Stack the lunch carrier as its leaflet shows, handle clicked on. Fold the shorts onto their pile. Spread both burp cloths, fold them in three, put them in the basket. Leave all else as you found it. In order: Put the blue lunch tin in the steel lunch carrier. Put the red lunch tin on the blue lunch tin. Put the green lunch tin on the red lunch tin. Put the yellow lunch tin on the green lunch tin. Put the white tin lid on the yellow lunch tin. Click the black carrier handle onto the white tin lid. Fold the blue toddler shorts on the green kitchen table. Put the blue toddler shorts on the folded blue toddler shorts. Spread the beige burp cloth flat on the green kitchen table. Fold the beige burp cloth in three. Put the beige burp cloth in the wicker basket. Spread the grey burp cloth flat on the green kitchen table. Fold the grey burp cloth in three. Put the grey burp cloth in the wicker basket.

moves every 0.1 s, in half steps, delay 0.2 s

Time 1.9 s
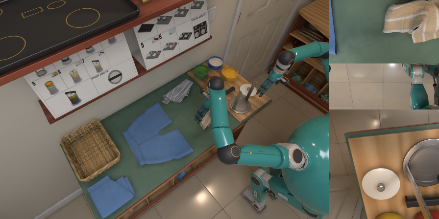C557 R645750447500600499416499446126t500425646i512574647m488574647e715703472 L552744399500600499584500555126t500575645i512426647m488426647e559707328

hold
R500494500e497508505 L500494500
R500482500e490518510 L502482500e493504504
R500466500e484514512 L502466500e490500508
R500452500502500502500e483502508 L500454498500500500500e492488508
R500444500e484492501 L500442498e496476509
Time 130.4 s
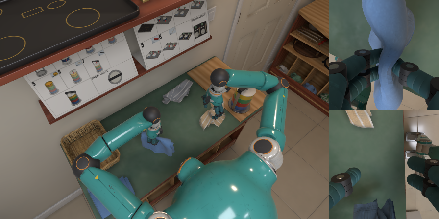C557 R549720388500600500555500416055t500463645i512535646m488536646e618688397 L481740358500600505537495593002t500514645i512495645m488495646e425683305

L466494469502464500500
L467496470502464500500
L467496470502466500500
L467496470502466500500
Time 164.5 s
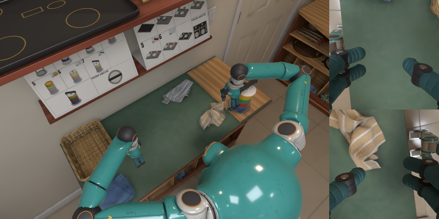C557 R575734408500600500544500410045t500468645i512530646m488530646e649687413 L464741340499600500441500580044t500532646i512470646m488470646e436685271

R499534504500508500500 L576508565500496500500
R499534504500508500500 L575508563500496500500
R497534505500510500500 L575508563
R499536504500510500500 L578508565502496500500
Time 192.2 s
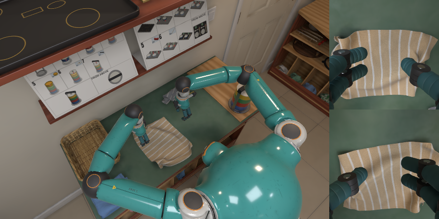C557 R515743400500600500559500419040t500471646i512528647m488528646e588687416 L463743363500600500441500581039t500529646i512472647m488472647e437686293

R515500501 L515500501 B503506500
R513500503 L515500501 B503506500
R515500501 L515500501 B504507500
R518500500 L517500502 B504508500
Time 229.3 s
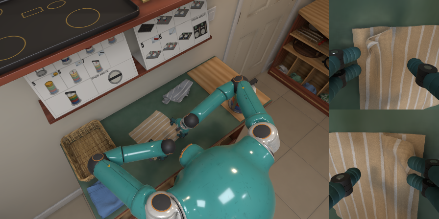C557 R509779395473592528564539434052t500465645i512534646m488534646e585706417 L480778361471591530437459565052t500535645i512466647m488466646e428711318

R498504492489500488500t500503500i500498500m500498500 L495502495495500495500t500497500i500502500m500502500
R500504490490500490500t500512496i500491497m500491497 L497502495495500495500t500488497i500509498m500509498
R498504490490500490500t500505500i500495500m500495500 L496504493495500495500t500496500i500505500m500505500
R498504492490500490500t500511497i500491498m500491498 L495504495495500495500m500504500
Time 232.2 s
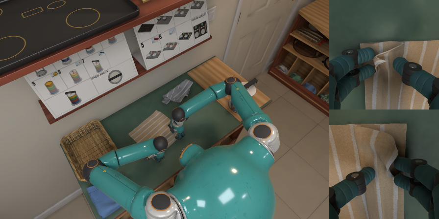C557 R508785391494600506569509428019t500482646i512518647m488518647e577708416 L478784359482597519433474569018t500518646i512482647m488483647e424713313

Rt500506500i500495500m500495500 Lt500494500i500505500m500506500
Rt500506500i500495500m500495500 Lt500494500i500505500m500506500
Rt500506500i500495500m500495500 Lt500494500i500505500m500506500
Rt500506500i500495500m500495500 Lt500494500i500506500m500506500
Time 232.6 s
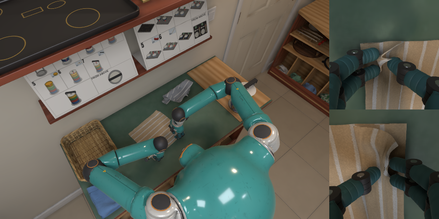C557 R508785391494600507569509428007t500489646i512513647m488513647e577708416 L478784359482597519433474569005t500511646i512487647m488489647e424713313

Rt500506500i500494500m500495500 Lt500494500i500506500m500506500
Rt500507499i500494499m500494499 Lt500494499i500506499m500507499
Ri500494499m500494499 Li500507499
Ri500494500m500493499 Lt500497499i500508499
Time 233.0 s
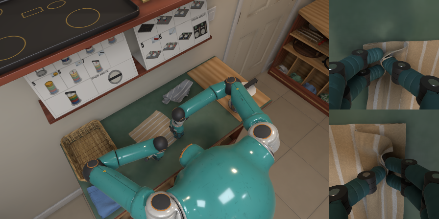C557 R508785391494600507569509428000t500494646i512508647m488509647e577708416 L478784359482597519433474569000t500506647i512492648m488494648e424712313

Rt500502499m500493499 Lt500490495i500508497m500508496
Rt500503499i500497500m500494499 Lt500478487i500516491m500517491
Rt500515493i500490495m500488495 Lt500467478i500524485m500525485
Rt500526484i500482489m500480489 Lt500466477i500526484m500526484
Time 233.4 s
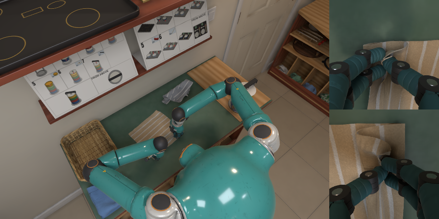C557 R508785391494600507569509428000t500495647i512504648m488506648e577707416 L478784359482597519433474569000t500506647i512494648m488496648e424712313

Rt500533477i500476485m500474484 Li500526485m500524486
Rt500528480 Lt500470479
Rt500525481 Lt500470479
Rt500523483m500481489
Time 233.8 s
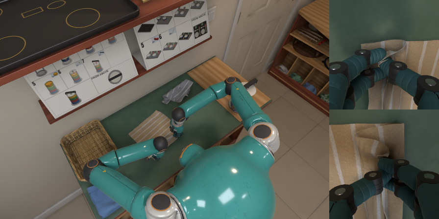C557 R508785391494600506569509428000t500503643i512500645m488500645e578708416 L478784358482597519433474569000t500503645i512494647m488500646e424713313

Ri500485491
Rt500519486
hold
Rt500517487
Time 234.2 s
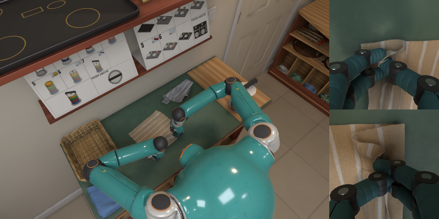C557 R508785391494600507569509428000t500509641i512496643m488497643e578708416 L478784359482597519433474569000t500503645i512494647m488500646e424712313

Rt500516488
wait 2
R497490505495500497500 L495490503495500495500
R492480510492500493500 L492482508489500488500
R488476513492500492500t500516487 L488478513487500487500
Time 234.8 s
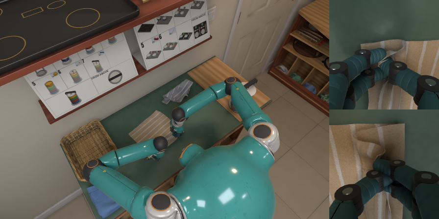C557 R508785391495600506569508428000t500510640i512496643m488496643e577707416 L478784358482597518433475570000t500503645i512494647m488500646e424712312

R488480511490500492500 L488480513484500485500
R487480513490500490500 L487482513482500483500e493476497
R485482516487500488500 L487484515482502482500
R483484516487500487500t500485506i500508504m500508504 L485486516482502482500
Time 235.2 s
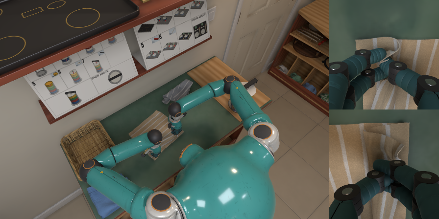C557 R506780394501600499569499428000t500510640i512496643m488496643e574704416 L476779361493599508431489571000t500503645i512494647m488500646e422707311

R485486516487500488500 L487488513482500482500m500522487
R490492508492500493500t500487505i500508503 L492492508
Rt500489504m500507502 L498498502497500497500
Rt500489504i500508502
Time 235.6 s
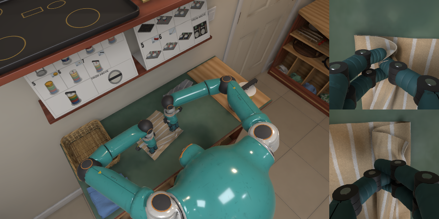C557 R503777397509599490568486428000t500506641i512497644m488498644e569704415 L473776364506600494431508572000t500503645i512495647m488501645e422705311

Ri500508503m500508503
Rt500492503i500506502m500505502
Rt500488504i500509503m500508503
Rt500487505m500509503
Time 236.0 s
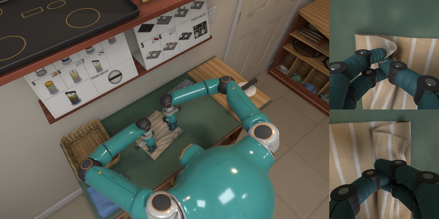C557 R503777397510599490568486428000t500505640i512497643m488497644e569704415 L473776364506600494431509572000t500503645i512495647m488501645e422705311

Ri500510504
R499500494505500503500t500486505i500512504m500512504
R499502484510500510500t500479506i500519505m500519505
R497502476516500515500t500471505i500527504m500526504
R496502474516500515500t500469505i500530505m500530505
R497502476516500515500t500469507
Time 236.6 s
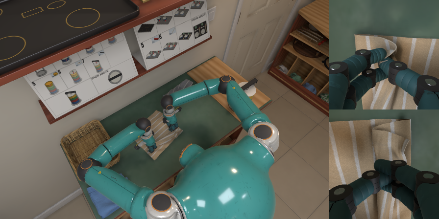C557 R502777395505600495569493428000t500504639i512496642m488496642e571704415 L473776364506600494431509572000t500503645i512495647m488501645e422706311

R497502476518500517500i500520504
R494504475516500517500t500494501i500506501m500507501
R494504475516500517500i500501500m500501500e496500499
R495506477518500517500t500501500i500499500
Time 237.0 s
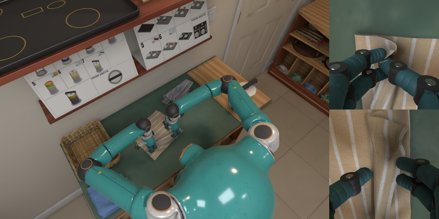C557 R501777389493599508569511428034t500473645i512525647m488525647e571704416 L473776364506600494431509572000t500503645i512495647m488501645e422705311

R491510479518500517500t500502500m500499500
R490514482516500515500
R492514483516500515500m500498499
R494514489513500512500
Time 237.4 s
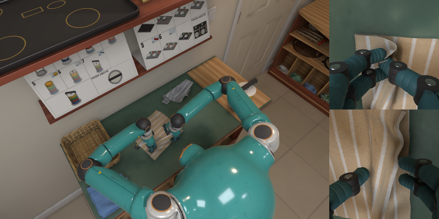C557 R500779385481596520567528431033t500474645i512524647m488525647e569706415 L473776364506600494431509572000t500503645i512495647m488501645e422706311

R497514495506500507500t500501500i500499499
R498512498
R497510503
R495506505i500499500m500499500
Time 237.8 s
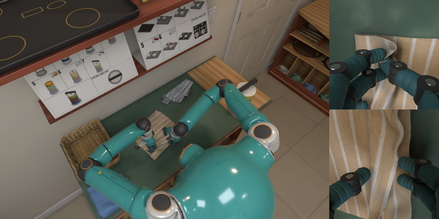C557 R498782383474593527564538433031t500475645i512524647m488523646e568709414 L473776364506600494431509572000t500503645i512495647m488501645e422706311

R493502508
R493500508
R493500508
R495500505
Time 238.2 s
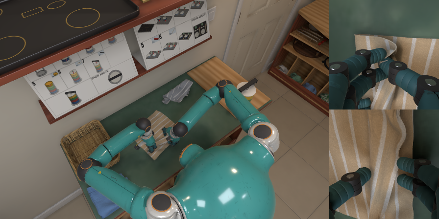C557 R497783384474593527564538433030t500476645i512523646m488523646e568709414 L473776364506600494431509572000t500503645i512495647m488501645e422705311

R497500503
hold
hold
L492500508492500492500
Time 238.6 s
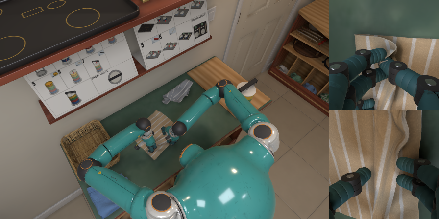C557 R496783385474593527564538433029t500476645i512522646m488522646e568709414 L473776364506600494431509572000t500503645i512495647m488501645e422706311

L485502516484500485500
L482504518480500482500
L483504516480500482500i500525486
L483502516482500482500
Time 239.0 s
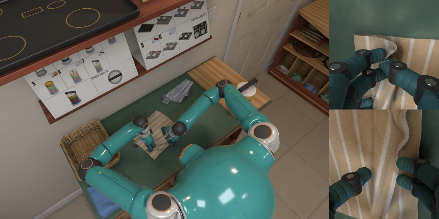C557 R496783385474593527564538433029t500476645i512522646m488522646e568709414 L471777366513598487432519571000t500503645i512495647m488501645e423707313

L483502516482500483500
L490502510490500490500
hold
hold
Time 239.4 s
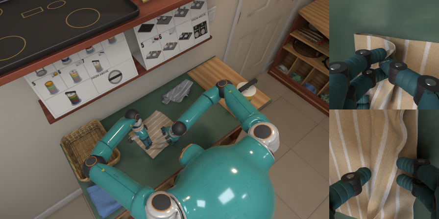C557 R496783385474593527564538433029t500476645i512522646m488522646e568709414 L468777369526593473436537567000t500503646i512495647m488502645e426709316

hold
R495500497
R489500496
R487498495
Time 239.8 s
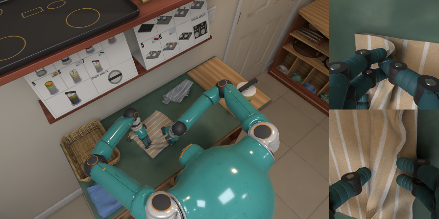C557 R496783385474593527564538433029t500476645i512522646m488522646e567709413 L468777369526593473436537567000t500503646i512495647m488502645e426709316

R487498495
R487498497
R486498501
R487498505
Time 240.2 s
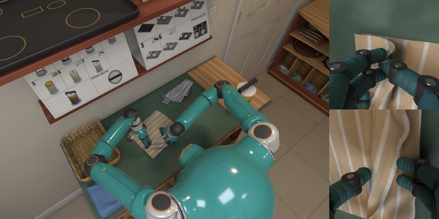C557 R493783384474593527564538433029t500476645i512522646m488522646e565710413 L468777369526593473436537567000t500503646i512495647m488502645e426709316

R489500506
R490500508
R490500508
hold
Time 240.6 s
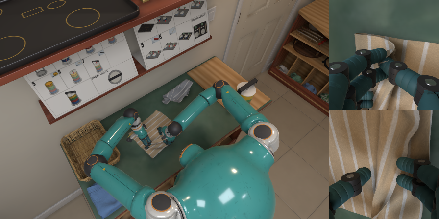C557 R491783385474593527564538433029t500476645i512522646m488522646e563709412 L468777369526593473436537567000t500503646i512495647m488502645e426709316

R498500502
hold
hold
R514488509
R529478518
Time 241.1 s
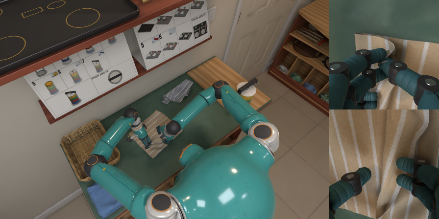C557 R489783386474593527564538433029t500476645i512522646m488522646e563709412 L468777369526593473436537567000t500503646i512495647m488502645e426709316

R538482524 L500500500
R541494528
R543500527
R543502527
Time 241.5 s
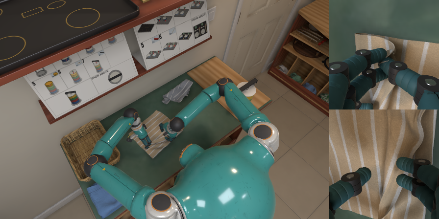C557 R496779390474593527564538433029t500476645i512522646m488522646e572706415 L468777369526593473436537567000t500503646i512495647m488502645e426709316

R538504524
R531504522
R521506514
R510508506
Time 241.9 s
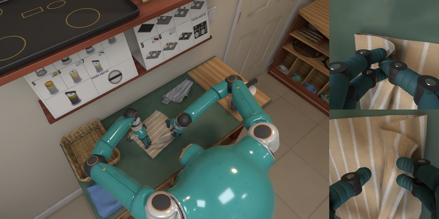C557 R505780396474593527564538433029t500476645i512522646m488522646e582704417 L468777369526593473436537567000t500503646i512495647m488502645e426709316

R503512503
R500512502
R500512500
R500512500
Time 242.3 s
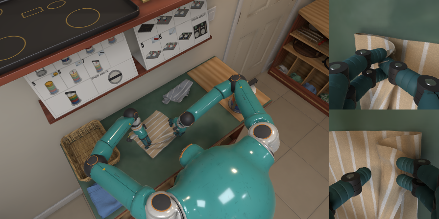C557 R507782397474593527564538433029t500476645i512522646m488522646e583705417 L468777369526593473436537567000t500503646i512495647m488502645e426709316

hold
hold
hold
R495500505
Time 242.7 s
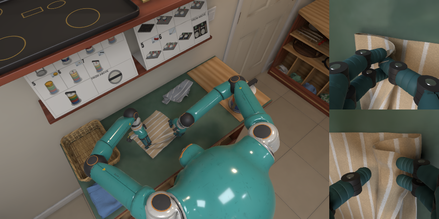C557 R507784397474593527564538433029t500476645i512522646m488522646e583706417 L468777369526593473436537567000t500503646i512495647m488502645e426709316

R488500511i500501500
R485500514m500501500
R485500516
R487500515
R488500513
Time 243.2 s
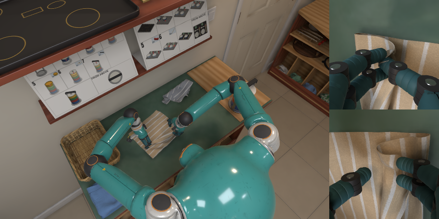C557 R504784399474593527564537433029t500476645i512523646m488522646e582706417 L468777369526593473436537567000t500503646i512495647m488502645e426709316

R492500508
R497500503
hold
hold
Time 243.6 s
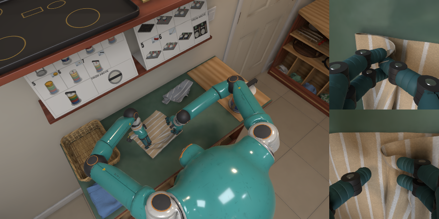C557 R502784402474593527564538433030t500476645i512523646m488523646e581706417 L468777369526593473436537567000t500503646i512495647m488502645e426709316

R500502502489500488500
R500502502479500478500
R498500502476500477500
R500504502476500477500
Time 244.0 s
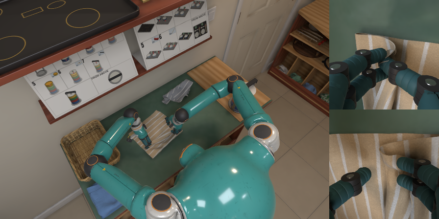C557 R502784402481596520567527431030t500476645i512523646m488523646e579704417 L468777369526593473436537567000t500503646i512495647m488502645e426709316

R500506502474500477500
R500508502477500478500
R500506500485500487500
hold
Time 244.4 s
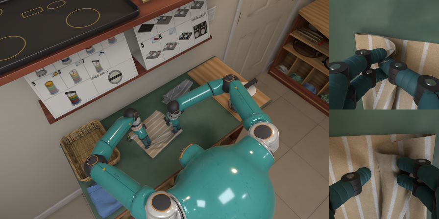C557 R503785402498600502569503428030t500476645i512523646m488523646e573704416 L468777369526593473436537567000t500503646i512495647m488502645e426709316

hold
hold
R500500500t500504500i500495500m500496500
hold
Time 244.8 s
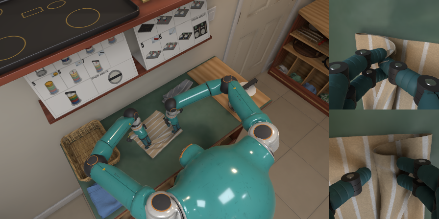C557 R503786402500600500569500428030t500476645i512523646m488523646e572704416 L468777369526593473436537567000t500503646i512495647m488502645e426709316

Rm500496500
Rt500504500i500495500m500496500
Ri500495500m500496500
Rt500504500m500496500
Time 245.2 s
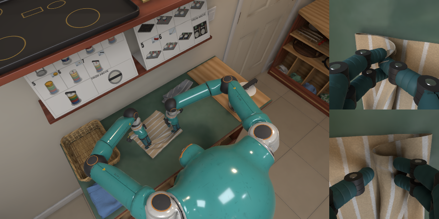C557 R503786402500600500569500428021t500480645i512518646m488519646e572704416 L468777369526593473436537567000t500503646i512495647m488502645e426709316

Rt500504500i500495500m500495500
Ri500495500m500496500
Rt500504500i500495500m500495500
Rt500504500i500495500m500495500
